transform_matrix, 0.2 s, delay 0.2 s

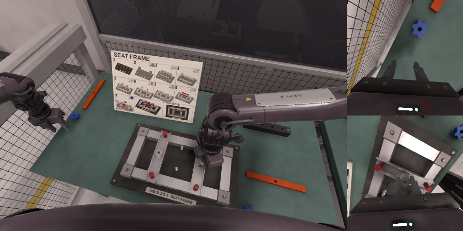R 348 -100 106, 0 -1 -100, -95 -31 0, 27. L 486 538 45, 1 0 -100, 22 -97 0, 47. Base. Head 3 56. Camera 128 7 714, 56 2 -83, 4 -100 0
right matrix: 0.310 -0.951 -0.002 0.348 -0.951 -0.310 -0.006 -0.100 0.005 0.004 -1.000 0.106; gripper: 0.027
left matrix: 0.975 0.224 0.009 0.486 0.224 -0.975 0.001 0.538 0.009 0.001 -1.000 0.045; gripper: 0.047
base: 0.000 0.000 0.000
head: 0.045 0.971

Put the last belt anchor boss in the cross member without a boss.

right matrix: 0.310 -0.951 -0.004 0.343 -0.951 -0.310 -0.002 -0.090 0.001 0.004 -1.000 0.101; gripper: 0.000
left matrix: 0.975 0.224 0.008 0.486 0.224 -0.975 0.001 0.538 0.008 0.000 -1.000 0.045
base: 0.000 0.000 0.001
